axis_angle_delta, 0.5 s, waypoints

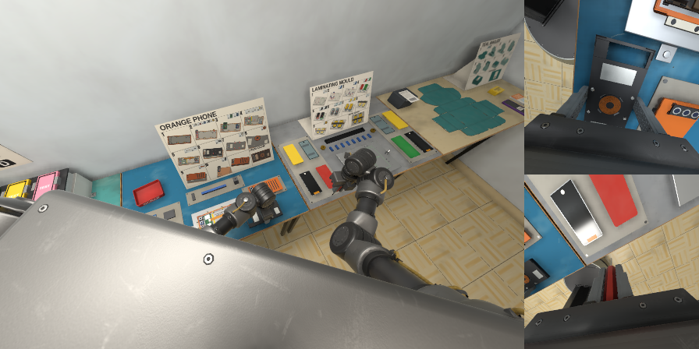R 533 -211 140, 0 0 -100, 36 -93 0, 16. L 387 84 12, 0 0 -100, 79 61 0, 79. Base. Camera 115 17 841, 50 13 -86, 26 -97 0

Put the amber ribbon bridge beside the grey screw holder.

right position: 0.0 0.0 0.0; gripper: 0.0
left position: 0.0 0.0 0.5; rotation: 0.15 -0.99 0.01 0.1; gripper: 9.4
base: 0.0 0.0 0.0
